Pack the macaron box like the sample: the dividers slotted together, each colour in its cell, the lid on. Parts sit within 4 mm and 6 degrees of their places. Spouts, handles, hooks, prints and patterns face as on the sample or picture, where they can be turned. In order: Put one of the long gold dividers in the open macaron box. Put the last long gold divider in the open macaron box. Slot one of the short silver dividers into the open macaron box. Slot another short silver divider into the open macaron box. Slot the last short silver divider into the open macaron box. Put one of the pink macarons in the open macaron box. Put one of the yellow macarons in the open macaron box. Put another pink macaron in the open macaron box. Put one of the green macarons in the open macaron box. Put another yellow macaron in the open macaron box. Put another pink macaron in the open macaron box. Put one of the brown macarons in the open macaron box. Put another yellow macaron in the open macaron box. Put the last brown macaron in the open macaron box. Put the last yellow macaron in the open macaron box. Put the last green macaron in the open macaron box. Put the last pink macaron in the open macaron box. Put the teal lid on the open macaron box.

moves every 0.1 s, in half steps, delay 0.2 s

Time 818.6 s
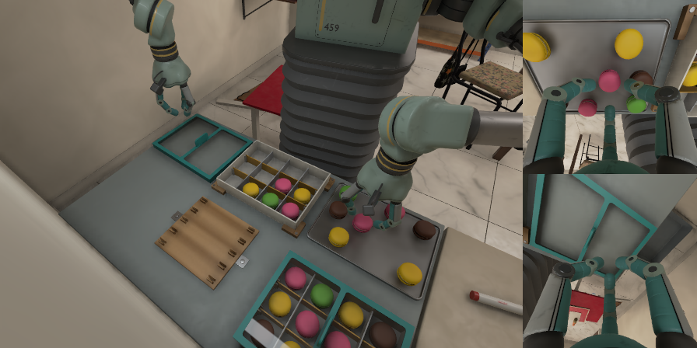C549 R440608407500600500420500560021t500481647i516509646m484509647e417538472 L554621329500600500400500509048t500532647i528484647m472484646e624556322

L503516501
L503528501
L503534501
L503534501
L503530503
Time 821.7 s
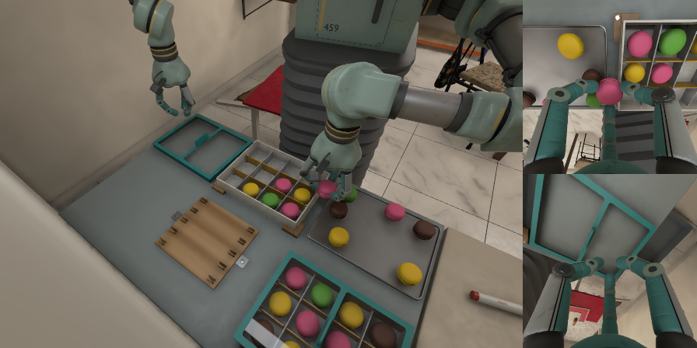C549 R440608407500600500420500560021t500481647i516509646m484509647e417538472 L527615345501600500400501509038t500526646i523486646m476486646e590555322

L384498577
L396510571
L417530559
L446546539
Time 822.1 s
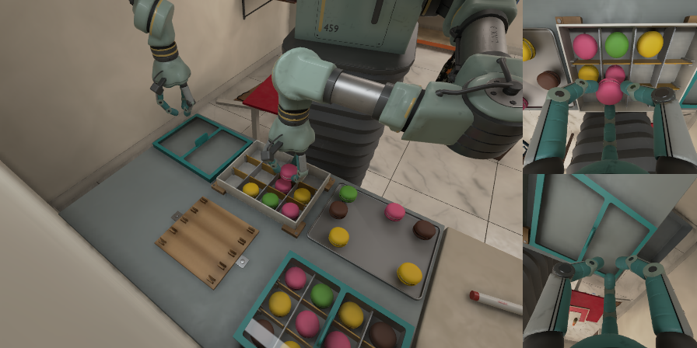C549 R440608407500600500420500560021t500481647i516509646m484509647e417538472 L507615358501600500400501509038t500526646i523486646m476486646e568557329

L474554521
L492546507
L503534501
L504516500
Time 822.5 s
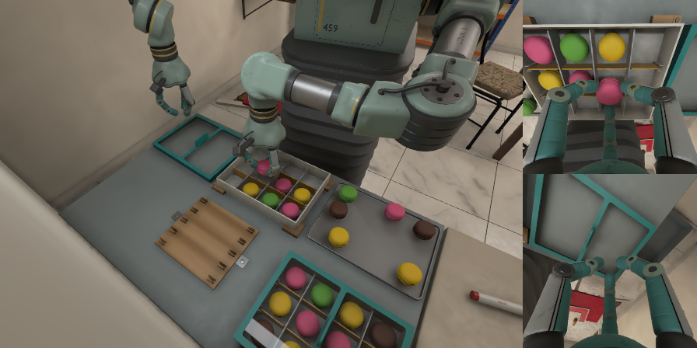C549 R440608407500600500420500560021t500481647i516509646m484509647e417538472 L498622364501600500400501509038t500526646i523486646m476486646e561561334

hold
Lt500499500i498501499m502501499
Lt500501500i499500500m501500500
Lt500502500i501499500m499499500
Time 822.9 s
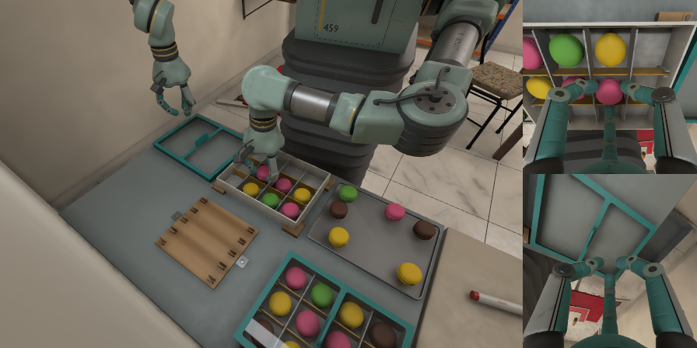C549 R440608407500600500420500560021t500481647i516509646m484509647e417538472 L498626364500600500400500509038t500526646i523486646m476486646e561564334

Lt500502500i502499500m498499500
hold
L503498501t500501500
Lt500501500
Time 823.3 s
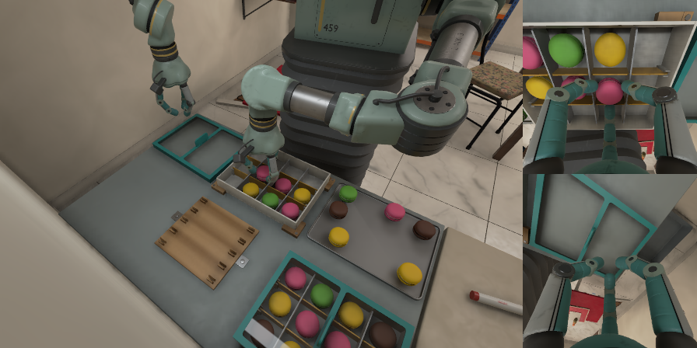C549 R440608407500600500420500560021t500481647i516509646m484509647e417538472 L498626364500600500400500509041t500528646i525485647m475486646e561564334

Lt500502500i501500500
Lm499500500
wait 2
L508494493493500505500
L513490482488500509500
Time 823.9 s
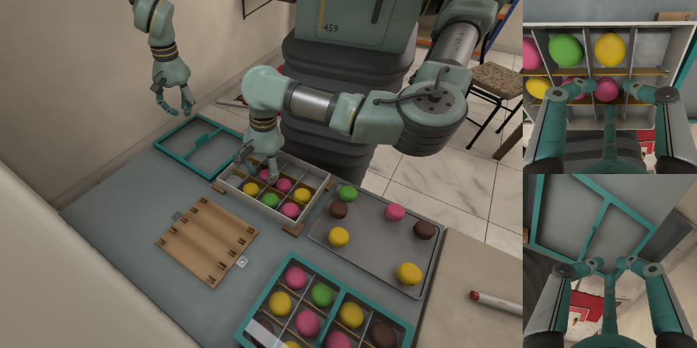C549 R440608407500600500420500560021t500481647i516509646m484509647e417538472 L498627364500600500400500509044t500531646i526485647m474485646e561564334

L518488474483500513500
L519488476483500513500e525500486
L515496484486500509500e518504491
L509504495
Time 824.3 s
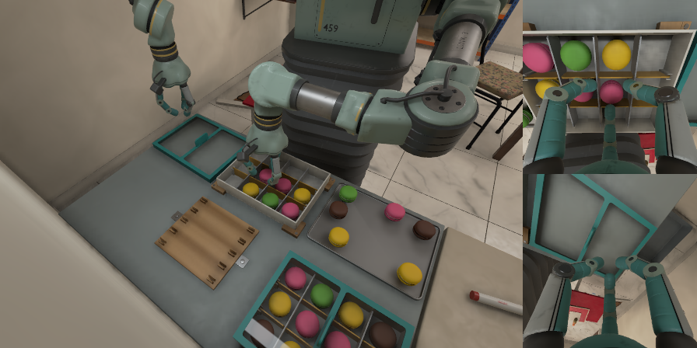C549 R440608407500600500420500560021t500481647i516509646m484509647e417538472 L499625361495600492401495509045t500531646i526485647m474485646e565562332

hold
L501504502
L498500501
L496500501
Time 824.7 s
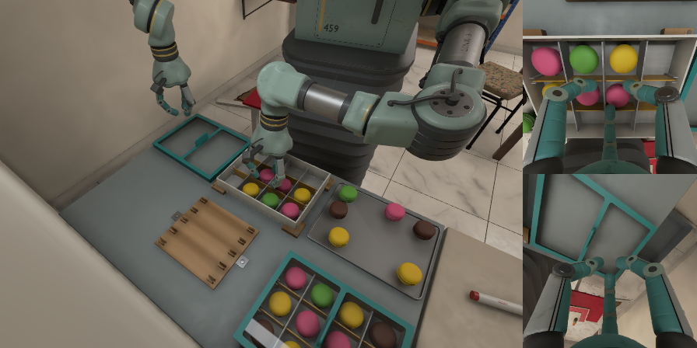C549 R440608407500600500420500560021t500481647i516509646m484509647e417538472 L500626360493599489401494509045t500531646i526485647m474485646e566563332

L494498502
L493498503m499500501
hold
hold
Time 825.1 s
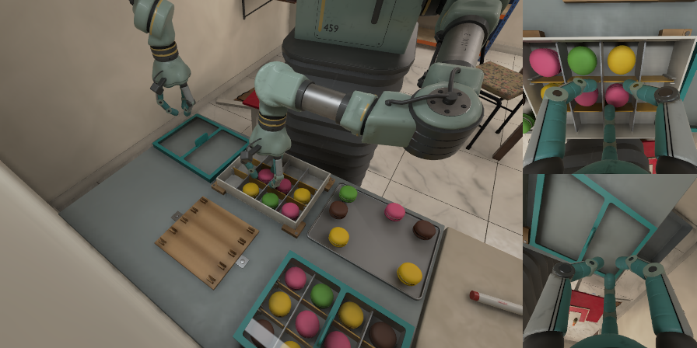C549 R440608407500600500420500560021t500481647i516509646m484509647e417538472 L499626360493599489401494509044t500531646i526485647m474485646e565563332

L501494502
L503490501
L503488501
hold
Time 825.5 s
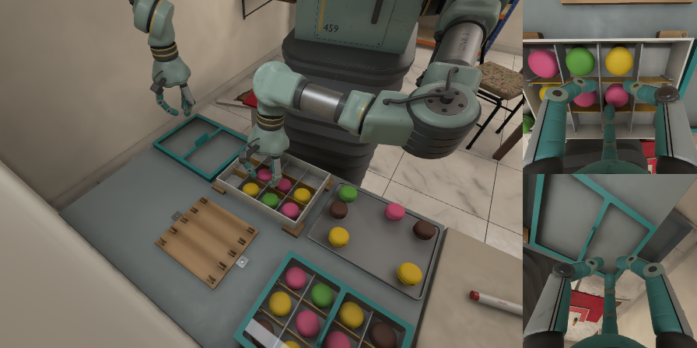C549 R440608407500600500420500560021t500481647i516509646m484509647e417538472 L498626360493599489401494509045t500531646i526485647m474484647e564563332

hold
hold
L504486500
L506472500
L517460494502496499500
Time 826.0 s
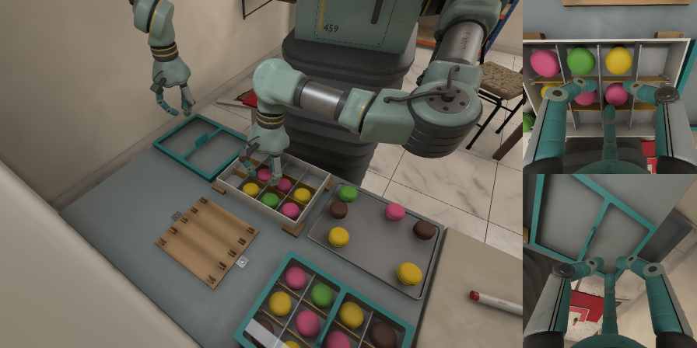C549 R440608407500600500420500560021t500481647i516509646m484509647e417538472 L498625360493599489401494509045t500531646i526485647m473485647e564562332

L533458486502490499500t500501500i502499500m499499500
L560470471506480498500
L584482456507470497500i501499500
L607492443509462497500
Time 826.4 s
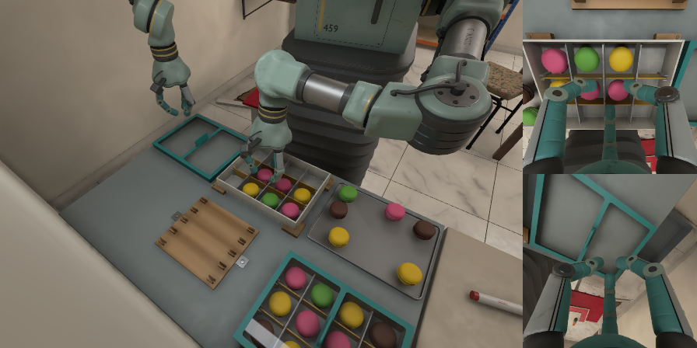C549 R440608407500600500420500560021t500481647i516509646m484509647e417538472 L500620359493599490400494507046t500531646i526485647m473485647e566559331

L620496438509458497500
L627498435509458497500e632516470
L626498436509458497500
L615500442509460497500
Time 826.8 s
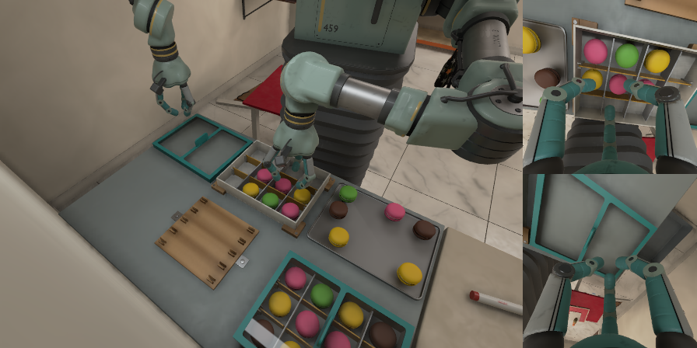C549 R440608407500600500420500560021t500481647i516509646m484509647e417538472 L516618351496600493401495487048t500531646i528484647m472484647e582559324

L601500450509464497500
L574508464507476497500
L549516476504484499500
L524518489
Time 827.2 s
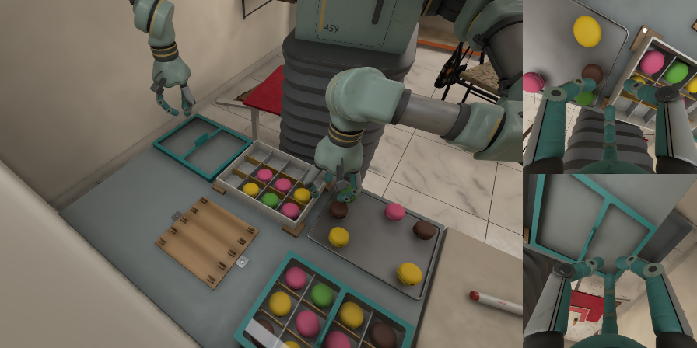C549 R440608407500600500420500560021t500481647i516509646m484509647e417538473 L536618341499600498407498464048t500531646i528484647m472484647e604561321

L509514497
hold
L503502501
hold
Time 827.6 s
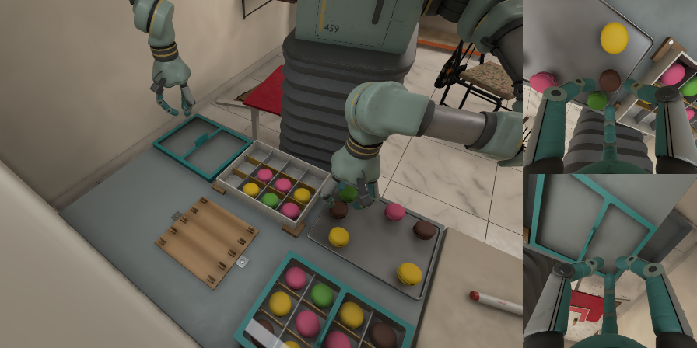C549 R440608407500600500420500560021t500481647i516509646m484509647e417538473 L542621337500600500410500457048t500531646i528484647m472484647e611563322

hold
hold
L503506501
L500516500
L500528500
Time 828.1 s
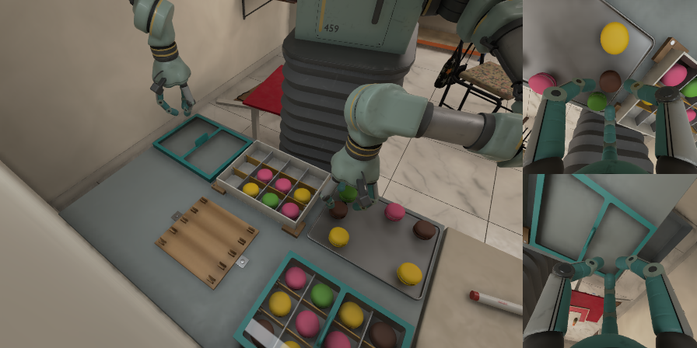C549 R440608407500600500420500560021t500481647i516509646m484509647e417538472 L542621337500600500409500458048t500531646i528484647m472484647e611563322

L502534499
L504534500
L504530500500500500500
L503518501
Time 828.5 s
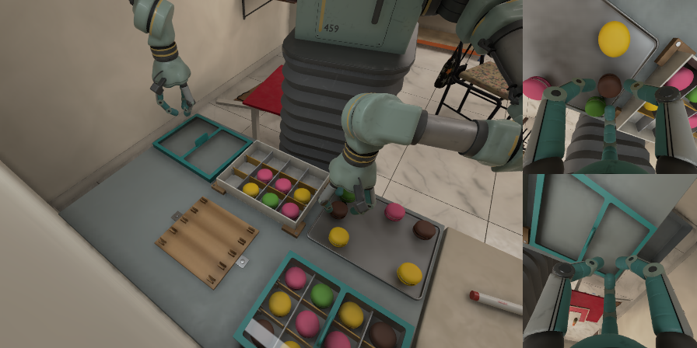C549 R440608407500600500420500560021t500481647i516509646m484509647e417538472 L542626337500600500409500458048t500531646i528484647m472484647e611565323

L503510501
hold
hold
hold
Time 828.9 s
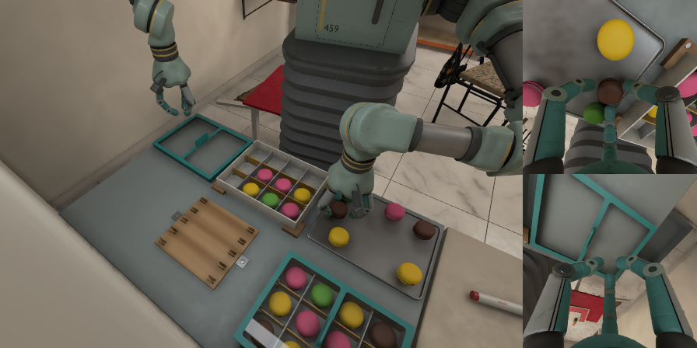C549 R440608407500600500420500560021t500481647i516509646m484509647e417538472 L542630337500600500409500458048t500531646i528484647m472484647e611568323

L503498501t500496500i496503500m505503500
hold
Lt500496500i496503500m505503499
Lt500496500i496502500m505503499
Lt500501500i499500500m501501500
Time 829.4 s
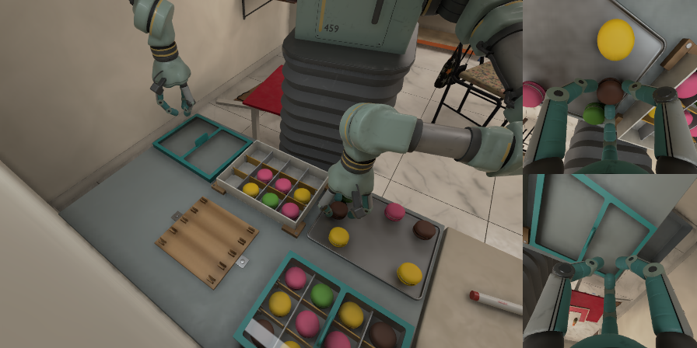C549 R440608407500600500420500560021t500481647i516509646m484509647e417538472 L542630337500600500409500458039t500528646i524486647m476486647e611568324

Lt500497499i495502498m505503498
L503492501
L503482501t500496499
L501460502i496502499
L497434503
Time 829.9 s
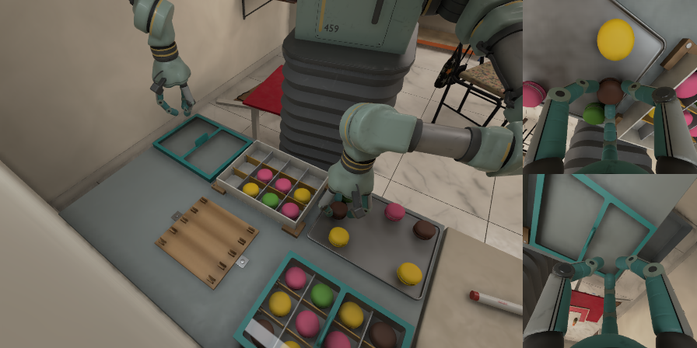C549 R440608407500600500420500560021t500481647i516509646m484509647e417538472 L542630337500600500409500458038t500528646i523487646m477487646e611567323

L478422510500502500500
L452428520501506502500
L423452533499510503500
L400474541499512503500e389494507
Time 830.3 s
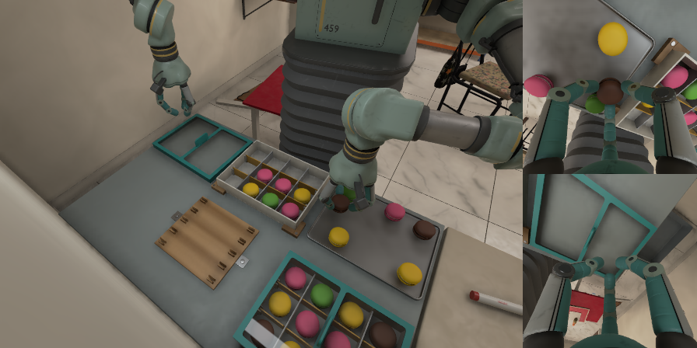C549 R440608407500600500420500560021t500481647i516509646m484509647e417538472 L541621337500600500409500458038t500527646i523487647m477487646e610562322

L385488547499514503500e380504515
L381496548500514504500e377508525
L380498549498514505500e381504529
L381498548498514507500e384502537
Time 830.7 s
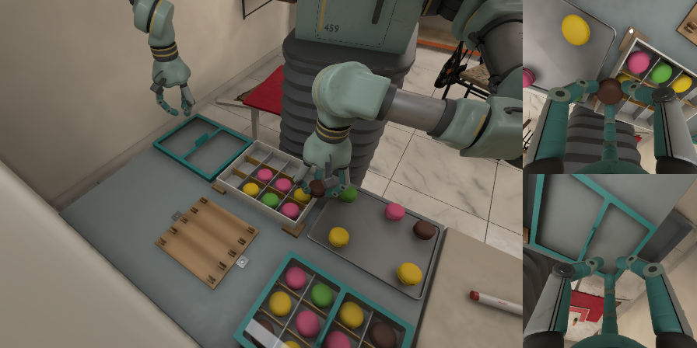C549 R440608407500600500420500560021t500481647i516509646m484509647e417538473 L525615343499600500407499464038t500527646i523487647m477487646e593560322

L381496548498514507500e384500543
L381496548498514507500e390496548
L383498548498516505500e391498556
L385502545498514505500
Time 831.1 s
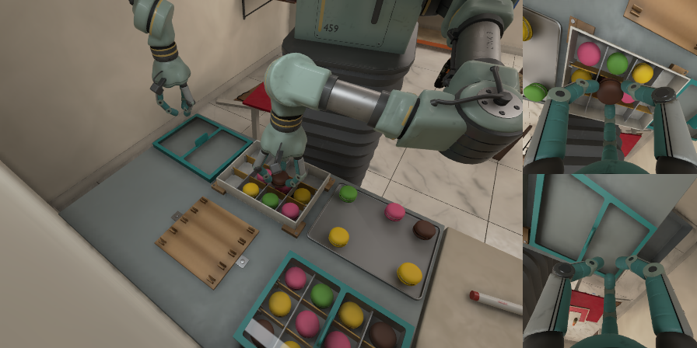C549 R440608407500600500420500560021t500481647i516509646m484509647e417538472 L504615351496600499404496472038t500527646i523487647m477487646e573560328

L400514540500514504500
L426532530
L456548521499506503500
L482550509
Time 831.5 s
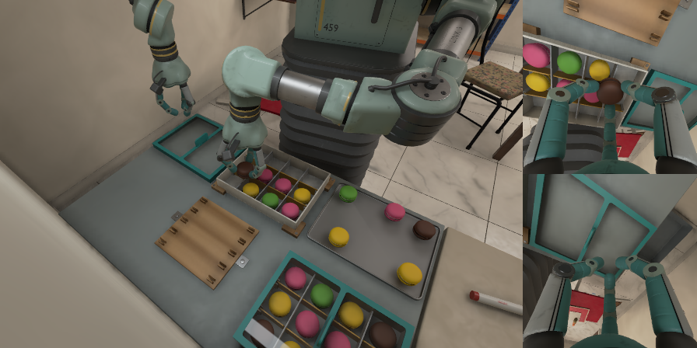C549 R440608407500600500420500560021t500481647i516509646m484509647e417538472 L484616359494600499402494480038t500527646i523487647m477487646e555559337

L495540504
L503524501i496503498m504502499
L503512503
hold
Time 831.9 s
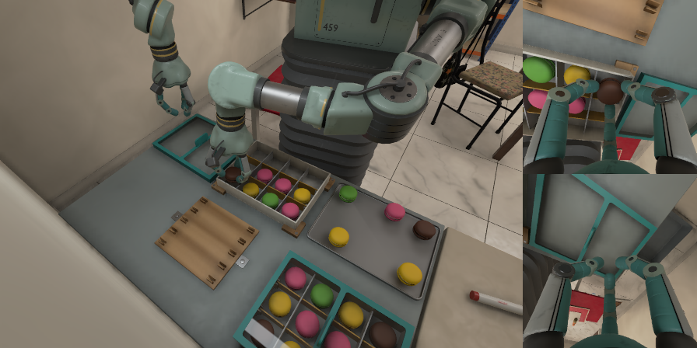C549 R440608407500600500420500560021t500481647i516509646m484509647e417538472 L478625361493600499402493483038t500527646i523487647m477487646e550565342

Lt500498499i498501499m502501499
Lt500499500i500500501m501500500
Lt500502500i501499500m499499500
Lt500503500i502499500m498499500
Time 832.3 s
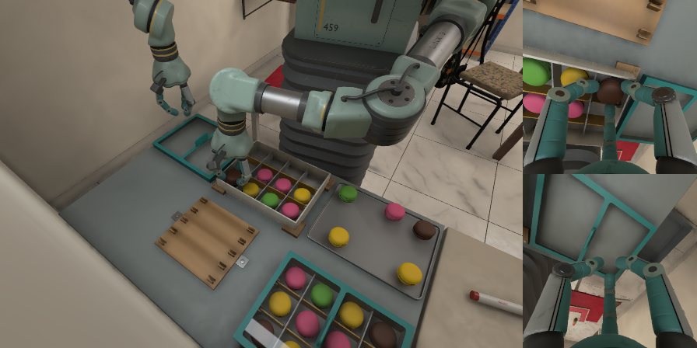C549 R440608407500600500420500560021t500481647i516509646m484509647e417538472 L478626361493600499402493483038t500527646i523487646m477487647e550565342

Li502499500
Lt500501500m498499500
Li501499500
hold
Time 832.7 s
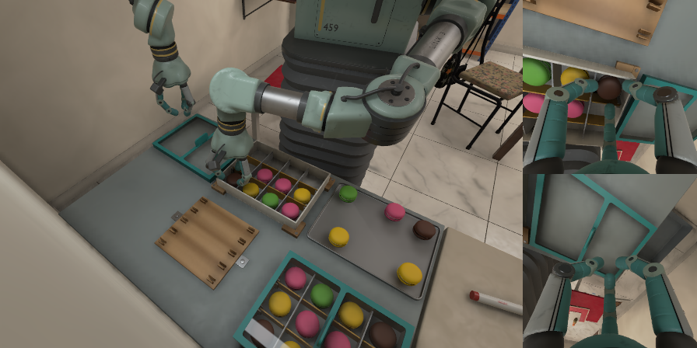C549 R440608407500600500420500560021t500481647i516509646m484509647e417538472 L478626361493600499402493483042t500530646i526486647m475485647e550565342

hold
L504484500
L507470497
L523452487500498500500
L545448472500494500500t500502500i501499500m498499500
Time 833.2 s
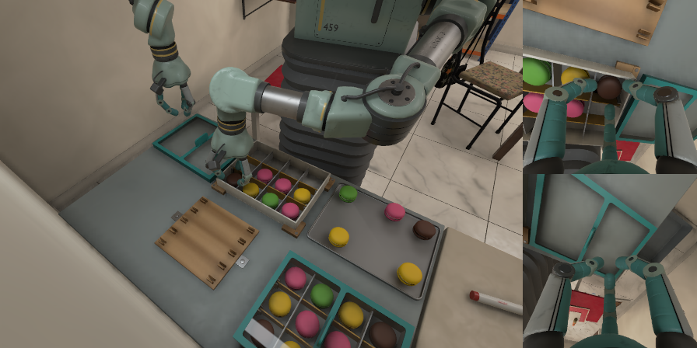C549 R440608407500600500420500560021t500481647i516509646m484509647e417538472 L478624361493600499402492483044t500530646i526485647m474485647e550564342

L578460452501490497500
L601478434501488497500e589496441
L619492424502488495500e605502439
L622498420501488497500e612506445
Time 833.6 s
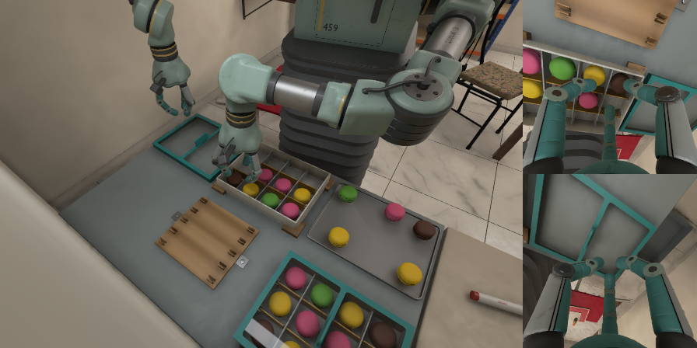C549 R440608407500600500420500560021t500481647i516509646m484509647e417538472 L488618354493600498403493478047t500532646i527484647m472484647e560560334

L622498420500488496500e614500451
L620498421500486496500
L620498421502486495500
L620498421502486495500
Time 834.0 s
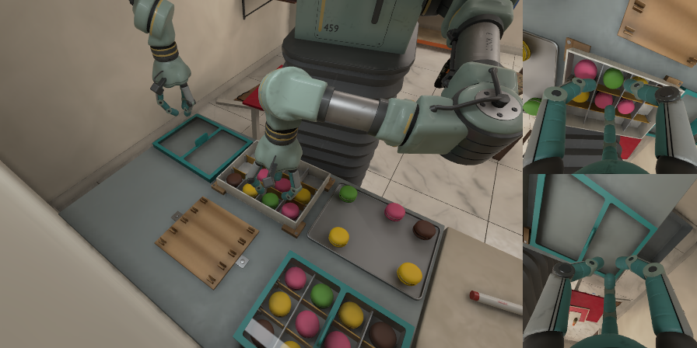C549 R440608407500600500420500560021t500481647i516509646m484509647e417538472 L506618342495600499404495472048t500532646i527484647m472484647e575561327

L622496420502488495500
L620496421500488496500
L617498424500488496500
L607500432500488496500
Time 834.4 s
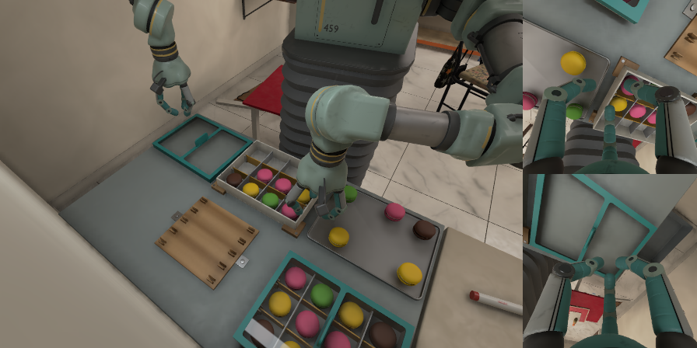C549 R440608407500600500420500560021t500481647i516509646m484509647e417538473 L529618327498600500407498464048t500532646i527484647m472484647e600558321

L583510448
L556516466501494497500
L528520483
L512514493
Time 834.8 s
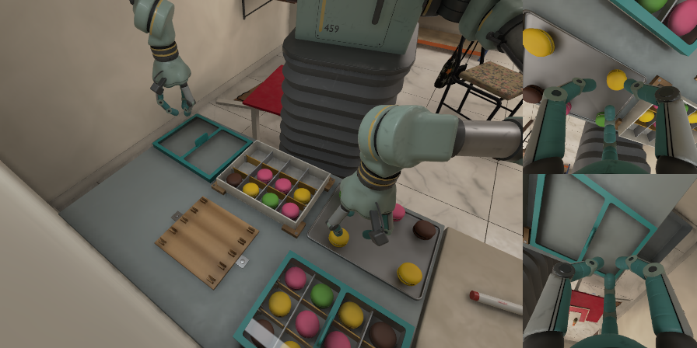C549 R440608407500600500420500560021t500481647i516509646m484509647e417538473 L544619317500600500409500459048t500532646i527484647m472484647e615557321

hold
hold
hold
L492498507
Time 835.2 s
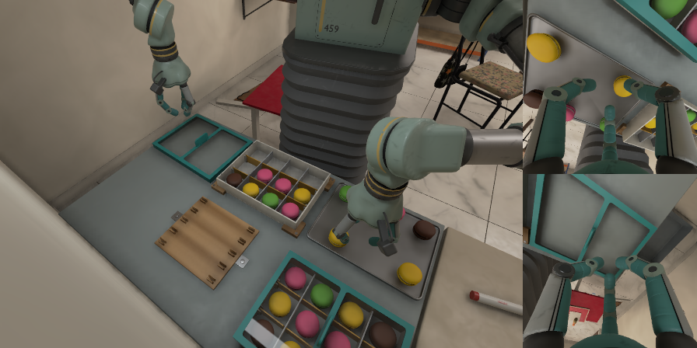C549 R440608407500600500420500560021t500481647i516509646m484509647e417538473 L545621316500600500409501458048t500532646i527484647m472484647e616558321

L481498511e475512501
L470498517
L466498519
L471498515
L483500511
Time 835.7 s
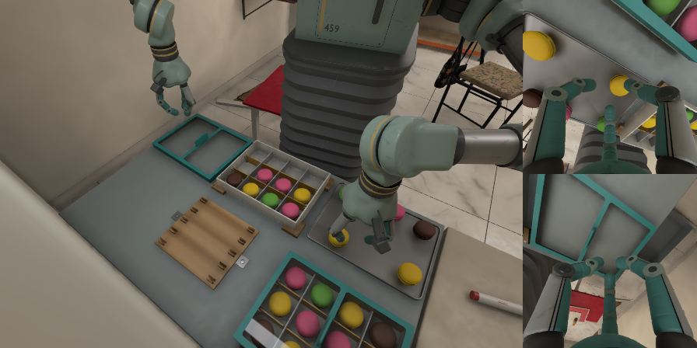C549 R440608407500600500420500560021t500481647i516509646m484509647e417538473 L543621317500600500409501458048t500532646i527484647m472484647e613559321

hold
hold
hold
L503496501
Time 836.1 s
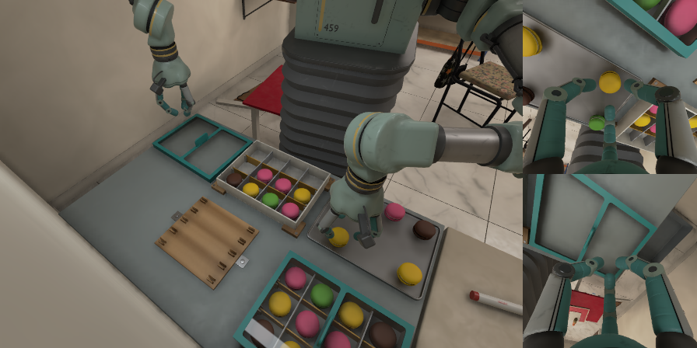C549 R440608407500600500420500560021t500481647i516509646m484509647e417538472 L539621319501600500409501458048t500532646i527484647m472484647e609560321

hold
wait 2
L503506503
L503516503
L503528503
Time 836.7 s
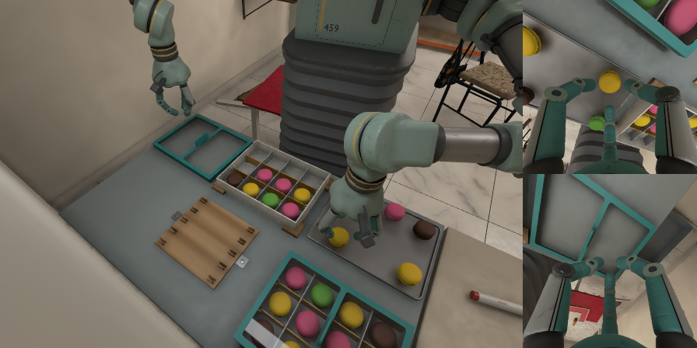C549 R440608407500600500420500560021t500481647i516509646m484509647e417538473 L539621319500600500409501458048t500532646i527484647m472484647e609560321

L501534504
L501534502
L503530503
L503520501
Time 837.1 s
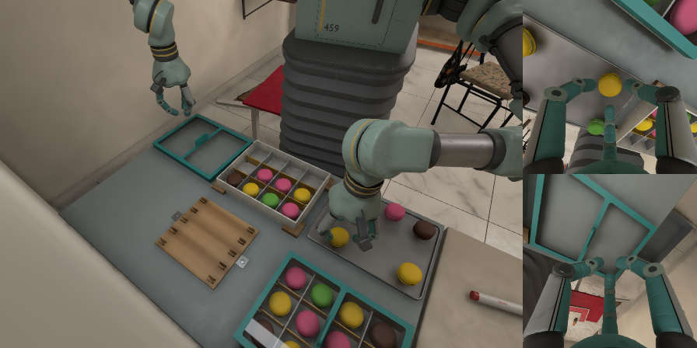C549 R440608407500600500420500560021t500481647i516509646m484509647e417538473 L539626320500600500409501458048t500532646i527484647m472484647e609563322

L503512501
hold
hold
hold
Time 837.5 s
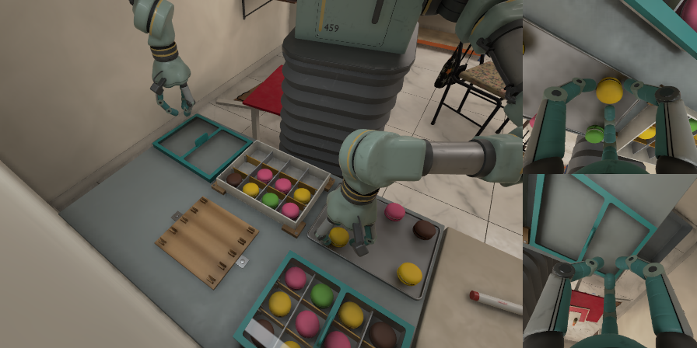C549 R440608407500600500420500560021t500481647i516509646m484509647e417538473 L539630320500600500409501458048t500532646i527484647m472484647e609565323

Lt500495500i496503500m505503500
hold
Lt500495500i496503500m505503500
Lt500495500i495502500m505503500
Lt500499500i497501499m503502499
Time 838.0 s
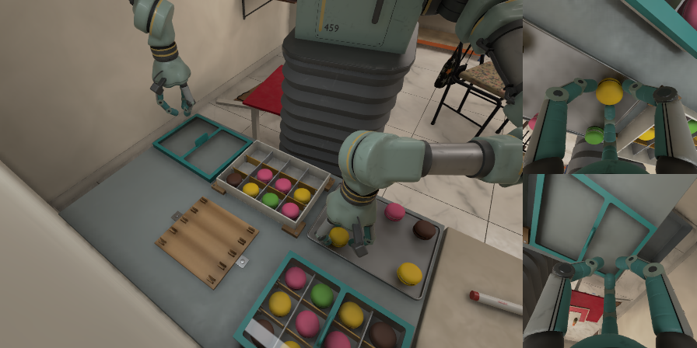C549 R440608407500600500420500560021t500481647i516509646m484509647e417538473 L538630320500600500409501458041t500528646i525486647m475486647e609565323

Lt500497499i495502498m505503498
L503492501
L503480501
L501456504
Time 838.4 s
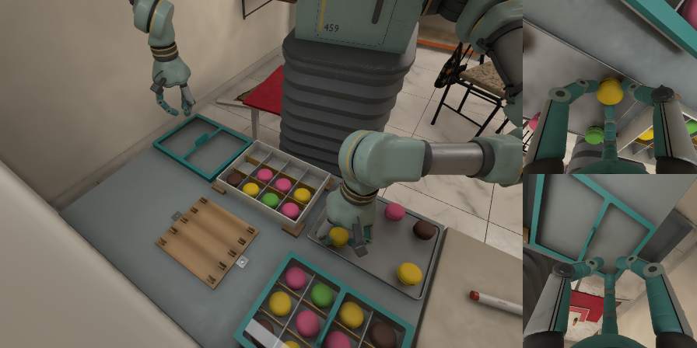C549 R440608407500600500420500560021t500481647i516509646m484509647e417538473 L538630320500600500409501458038t500527647i523487647m477487647e609565323

L496428508
L479418525
L455430551
L430456575
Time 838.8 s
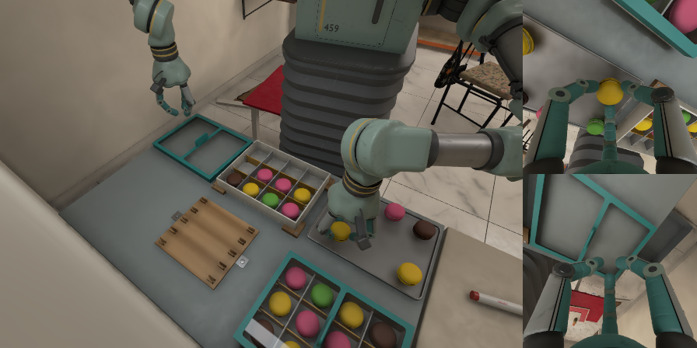C549 R440608407500600500420500560021t500481647i516509646m484509647e417538473 L538623320500600500409500458038t500527647i523487647m477487647e609562322

L415478592
L409492598
L407496601e389520524
L407498601
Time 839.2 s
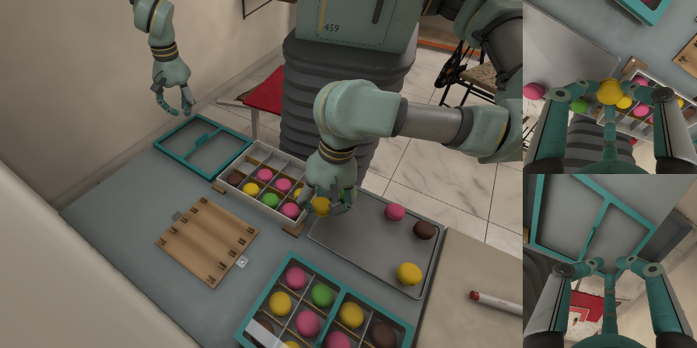C549 R440608407500600500420500560021t500481647i516509646m484509647e417538473 L524615334500600500409500458038t500527647i523487647m477487647e593558322

L407498599
L407498601
L407498599i497503499m505502498
L407498601
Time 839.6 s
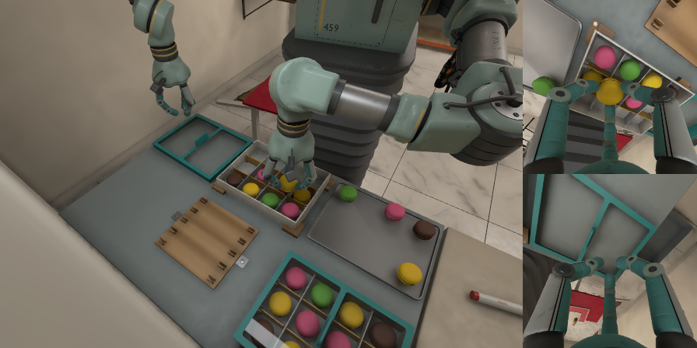C549 R440608407500600500420500560021t500481647i516509646m484509647e417538472 L509615349501600500409501458038t500527647i523487647m477487647e578560326

L407498599
L420510588
L439530570e428512554
L463548544
